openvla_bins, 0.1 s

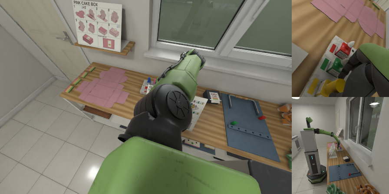R 132 -88 910, 15 56 82, -94 -19 30, 17, tips 17 25 124, 15 70 125, 6 43 74, -10 41 66. Base. Head -72 56. Camera 1563, 0 -56 -83

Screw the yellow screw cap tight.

128 128 128 128 128 128 50 128 128 128 128 128 128 128 128 128 128 128 128 128 128 128 128 128
